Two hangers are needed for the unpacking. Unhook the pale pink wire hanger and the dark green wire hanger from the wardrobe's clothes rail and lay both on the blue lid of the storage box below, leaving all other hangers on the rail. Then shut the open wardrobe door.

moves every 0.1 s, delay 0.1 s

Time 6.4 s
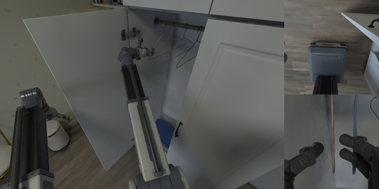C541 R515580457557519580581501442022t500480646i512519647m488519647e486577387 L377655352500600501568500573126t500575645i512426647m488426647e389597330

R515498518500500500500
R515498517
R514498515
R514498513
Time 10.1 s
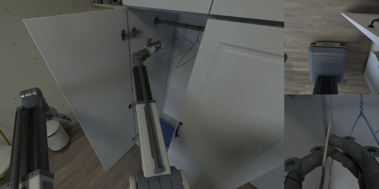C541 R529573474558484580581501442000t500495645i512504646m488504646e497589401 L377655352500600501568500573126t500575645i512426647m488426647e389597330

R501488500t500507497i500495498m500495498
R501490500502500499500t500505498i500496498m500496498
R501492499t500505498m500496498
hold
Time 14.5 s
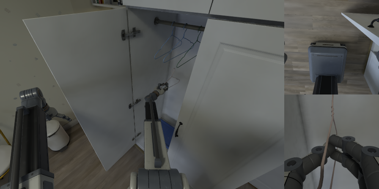C541 R554663467562496579579500438000t500496645i512504646m488504646e515657396 L377655352500600501568500573126t500575645i512426647m488426647e389597330

R524544480495502504500
R523544480496502504500
R523542481496501504500
R521539482496501504500
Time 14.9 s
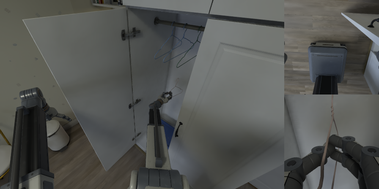C541 R564683460564505577577500436000t500496645i512504646m488504646e522668390 L377655352500600501568500573126t500575645i512426647m488426647e389597330

R517529486496501503500
R510519491497501502500
R505508495
hold
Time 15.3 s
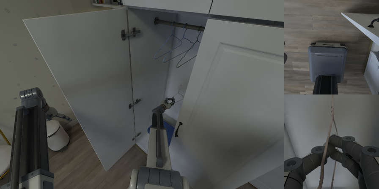C541 R570694455564511576577500436000t500496645i512504646m488504646e528676386 L377655352500600501568500573126t500575645i512426647m488426647e389597330

hold
R500498499
hold
hold
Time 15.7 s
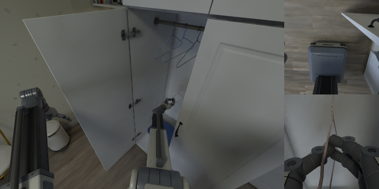C541 R570695455564511576576500435000t500496645i512504646m488504646e528677386 L377655352500600501568500573126t500575645i512426647m488426647e389597330

hold
R500498500
hold
hold
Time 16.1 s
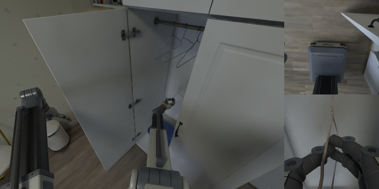C541 R570695455564511576576500435000t500496645i512504646m488504646e528677386 L377655352500600501568500573126t500575645i512426647m488426647e389597330

hold
R500499499
R500501499e500503500 L500501498e500503499
R500505499 L500505498
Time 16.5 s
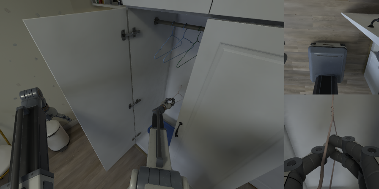C541 R570695455564511576576500435000t500496645i512504646m488504646e528677386 L377655352500600501568500573126t500575645i512426647m488426647e389597330

R500508499e500510500 L500509499e500510500
R500511499e500514500 L500512499e500514500
R500516498e500518499 L500516499e500518500
R500518499e500520500 L500518499e500519500
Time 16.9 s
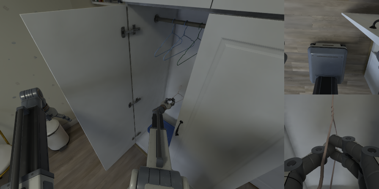C541 R571699459565511575576500435000t500496645i512504646m488504646e528682390 L376659357500600501569500572126t500575645i512426647m488426647e388602335

R500520499e500522500 L500521499e500522500
R500524499e500525501 L500525499e500525500
R500527499e500528500 L500528499e500528499
R500524499e500525500 L500524499e500525499
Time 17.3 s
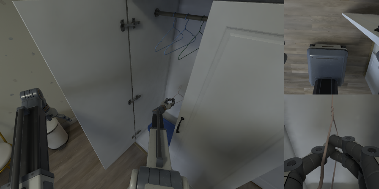C541 R570695457565511575576500435000t500496645i512504646m488504646e527676389 L376655356500600501569500572126t500575645i512426647m488426647e387596333

R500518499e500520500 L500518498e500520499
R500518499e500520500 L500518498e500520499
R500519499e500522500 L500520499e500522500
R500522499e500524500 L500523499e500524500
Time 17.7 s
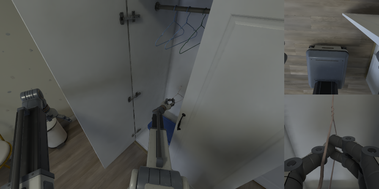C541 R570695457564511576576500435000t500496645i512504646m488504646e528676388 L376655354500600501568500573126t500575645i512426647m488426647e388596331

R500522499e500524500 L500523499e500524500
R500522499e500524500 L500522499e500523500
R500521499e500523500 L500521499e500523500
R500520499e500522500 L501520499e501522500
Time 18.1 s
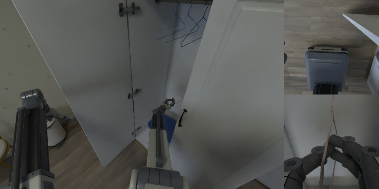C541 R568697461565511575576500435000t500496645i512504646m488504646e526678393 L374657360500600501569500572126t500575645i512426647m488426647e386599337

R500521499e500523500 L500521499e500523500
R500521499e500524500 L500522499e500524500
R500523499e500525500 L500524499e500525499
R500523499e500525500 L500524499e500525499
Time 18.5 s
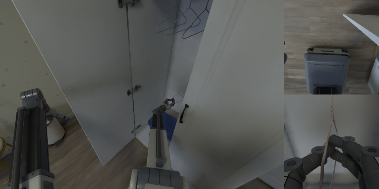C541 R567703453565511575576500435000t500496645i512504646m488504646e525685384 L373663352500600501569500572126t500575645i512426647m488426647e384606330

R500523499e500525500 L500523499e500524499
R500521499e500523500 L500521499e500523499
R500521499e500523500 L500521499e500523499
R500521499e500523500 L500522499e500524499
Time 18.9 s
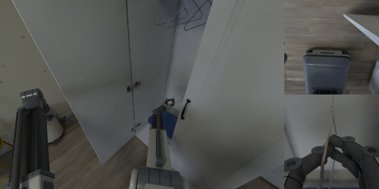C540 R567696457564511576576500435000t500496645i512504646m488504646e525677388 L373656354500600501568500573126t500575645i512426647m488426647e385597332

R500522499e500524500 L500523499e500524499
R500522500e500524501 L500523499e500524499
R500522500e500524501 L500522499e500524499
R500523499e500525500 L500523499e500524499
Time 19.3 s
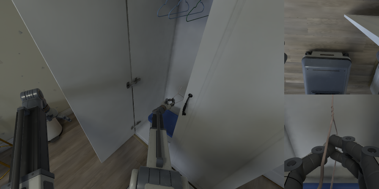C541 R570699456565511576576500435000t500496645i512504646m488504646e527680388 L375659354500600501569500573126t500575645i512426647m488426647e387600332

R500522499e500524500 L500523499e500524499
R500522499e500524500 L500523499e500524499
R500522499e500524500 L500523499e500524499
R500522499e500524500 L500522499e500524499
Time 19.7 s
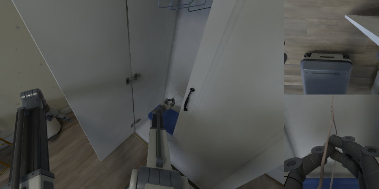C541 R569697458565511576576500435000t500496645i512504646m488504646e527679389 L375657356500600501569500573126t500575645i512426647m488426647e387600334

R500522500e500524500 L500523499e501524499
R500519500e500522501 L500520499e500521500
R500520499e500522500 L500520499e500522500
R500520499e500523500 L500521499e500522500
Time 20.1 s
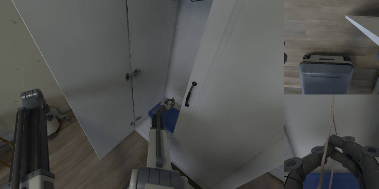C540 R572693462565511575576500435000t500496645i512504646m488504646e530674394 L378653361500600501569500572126t500575645i512426647m488426647e389594338

R500521499e500523500 L500521499e500523500
R500519499e500521500 L500519499e500521500
R500516499e500519500 L500516499e500519500
R500512500e500515500 L500513499e500515500
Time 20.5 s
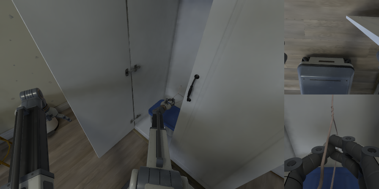C541 R566695457564511576576500435000t500496645i512504646m488504646e523676389 L372655355500600501569500573126t500575645i512426647m488426647e384596333

R500509500 L500510499
R500505500e499508501 L500507499e500507500
R500503499
hold
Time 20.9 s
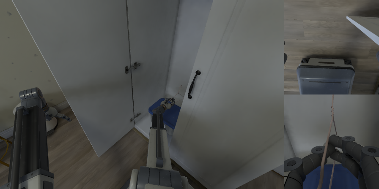C541 R569690452565511575576500435000t500496645i512504646m488504646e526672384 L374651352500600501569500572126t500575645i512426647m488426647e385593329

hold
hold
hold
R499502499499500501500
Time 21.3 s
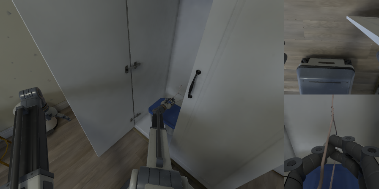C541 R569690452565511575576500435000t500496645i512504646m488504646e526672384 L374650352500600501569500572126t500575645i512426647m488426647e385592329

R498507497497500503500
R497513495494500505500
R496518494492500507500
R495521493491499508500
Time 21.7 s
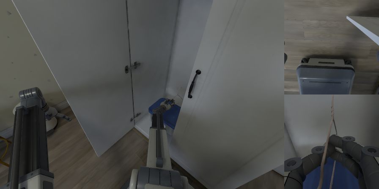C541 R568695451564521574576500434000t500496645i512504646m488504646e525672383 L374650352500600501569500572126t500575645i512426647m488426647e385592329

R493522492491498508500
R491520491491498507500
R489519491492497507500t500504498
R488519491492497507500
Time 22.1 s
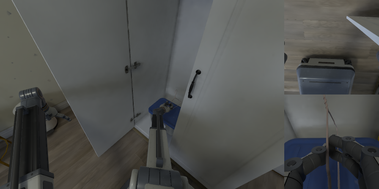C541 R564705447559536572578500437000t500497645i512504646m488504646e525672381 L374650352500600501569500572126t500575645i512426647m488426647e385592329

R487518492491497507500t500505497i500495498m500495498
R485517493491496506500t500507497i500494498m500494498
R484516493492495506500t500509496i500492497m500492497
R484516494492496506500t500504498i500497498m500496498
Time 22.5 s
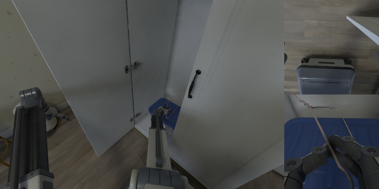C541 R559712445552549570580499441000t500497644i512503646m488504646e524671380 L374650352500600501569500572126t500575645i512426647m488426647e385592329

R483514496492496506500t500502499i500498499m500498499
R483513500492495505500
R483513505493493505500t500504498i500496499m500496499
R484513510493493505500
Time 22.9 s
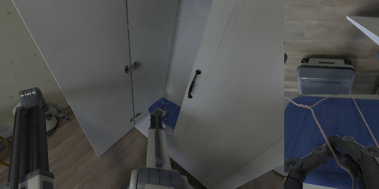C541 R551719444543560567584499446000t500496645i512504646m488504646e522671380 L374650352500600501569500572126t500575645i512426647m488426647e385592329

R484512512492493505500i500497499
R484512513492493504500t500505498i500496499m500495498
R485512513492493504500i500496498
R486511513491494504500
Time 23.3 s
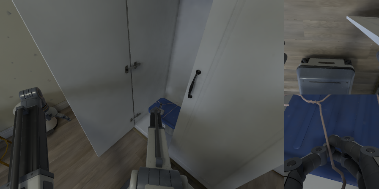C541 R544726449533570564589500455000t500496645i512503646m488503647e522672386 L374650352500600501569500572126t500575645i512426647m488426647e385592329

R488510511491495504500t500506498
R491508508493496504500
R495505504496497503500
R498501502t500506497
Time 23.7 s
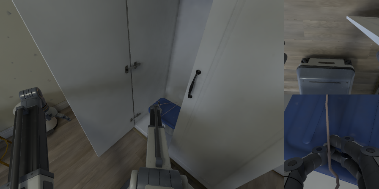C541 R540731453524578557592500461000t500497645i512503646m488503647e523673395 L374650352500600501569500572126t500575645i512426647m488426647e385592329

Rt500499500i500499500m500500499
hold
Rt500500499m500499500
Rt500502499m500498499
R500499499t500496500i500504500m500503500
Rt500486501i500514500m500513500
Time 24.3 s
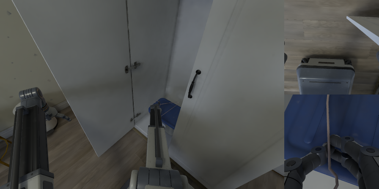C541 R540731454524579557592500462000t500496645i512504647m488504646e523673396 L374650352500600501569500572126t500575645i512426647m488426647e385592329

Rt500479501i500520500m500520500
Rt500481500i500518500m500518500
R500498500499500500500t500489500i500512500m500512500
hold
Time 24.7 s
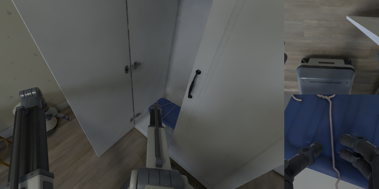C541 R539731453524579557592500462028t500476646i512521647m488521646e523673396 L374650352500600501569500572126t500575645i512426647m488426647e385592329

R500498500500500500500
R500498499
R500495498
R499491496
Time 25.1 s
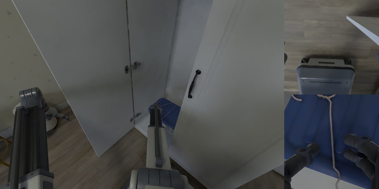C541 R539731453524579557592500462034t500474646i512525647m488525646e523672396 L374650352500600501569500572126t500575645i512426647m488426647e385592329

R498484494
R497479492
R496476491
R496476490
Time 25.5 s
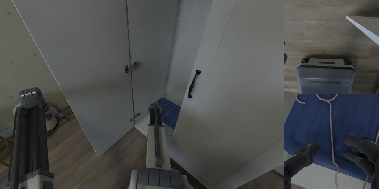C541 R539725451524579557592500462034t500474646i512525647m488525646e522668394 L374650352500600501569500572126t500575645i512426647m488426647e385592329

R496474491501500500500
R497472493502500499500
R497469498506500498500
R498466503510500496500
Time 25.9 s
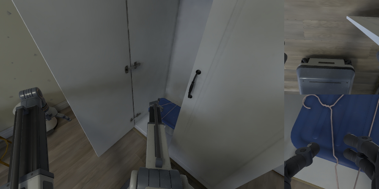C541 R537712448525576560592500462034t500474646i512525647m488525646e520657388 L374650352500600500569500572126t500575645i512426647m488426647e385592329

R498464508513500494500
R499464511514500494500
R499471510512500495500
R500480507509500497500
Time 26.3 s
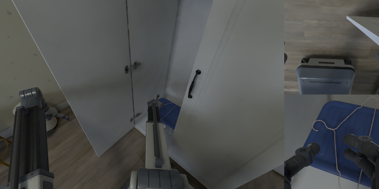C541 R537700452530564571592500462034t500474646i512525647m488525646e517653385 L374650352500600501569500572126t500575645i512426647m488426647e385592329

R500489503505500498500
hold
hold
hold
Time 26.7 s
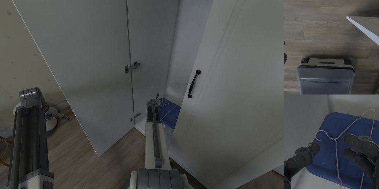C541 R536696453531559575592500462034t500474646i512525647m488525646e516652384 L374650352500600501569500572126t500575645i512426647m488426647e385592329

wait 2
R500496500e500498500 L501496500e501497500
R500490500e500492500 L501490500e500492500
R500484499e500486500 L500484499e500485500
R500479499e500481500 L500479499e500480500
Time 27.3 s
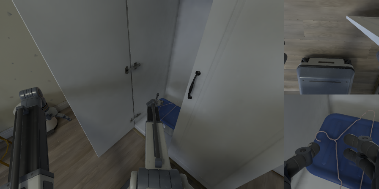C540 R538697460531559575593500462034t500474646i512525647m488525646e518654390 L376650358500600501569500572126t500575645i512426647m488426647e388594335

R500474499e500476500 L500474499e500476500
R500474500e500476500 L500475499e500476500
R500475499e500477500 L500476499e500477500
R500476499e500478500 L500477499e500478500
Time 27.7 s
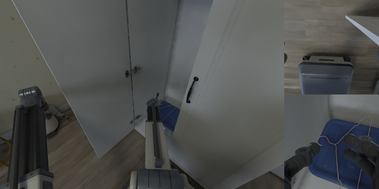C540 R539691455532559574592500461034t500474646i512525647m488525646e518649385 L375645354500600501570500572126t500575645i512426647m488426647e387589332

R500480499e500482500 L500480499e500481500
R500483500e500484500 L500483499e500484500
R500480500e500481500 L500479499e500480500
R500476499e500477500 L500476499e500477500
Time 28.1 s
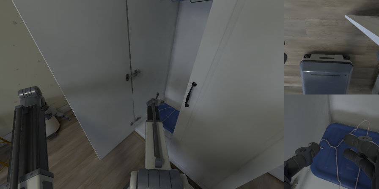C540 R540694463531559575592500462034t500474646i512525647m488525646e520651393 L378647361500600500569500572126t500575645i512426647m488426647e389591338

R501474499e500476500 L500474499e500476500
R501478499e501479500 L500479499e500480500
R500477499e500479500 L500478499e500479500
R500478499e500480500 L500479500e500480501
